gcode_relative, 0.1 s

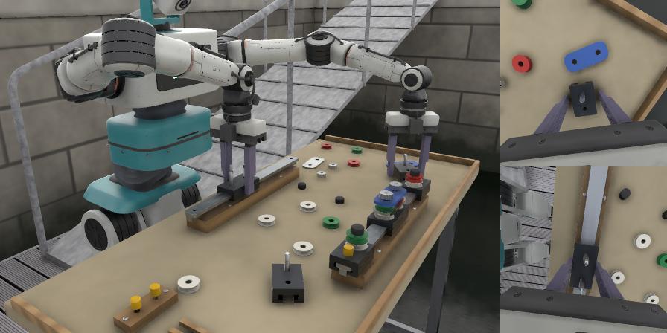R 337 -45 52, 0 0 -100, 100 -1 0, 52. L 615 362 17, 0 0 -100, 84 55 0, 74. Base. Camera 930 -832 463, -54 77 -34, 82 58 -1

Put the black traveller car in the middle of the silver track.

T1 G91 G1 X0.2 Y11.3 Z0.0 A0.0 B0.0 C0.0 S41.6
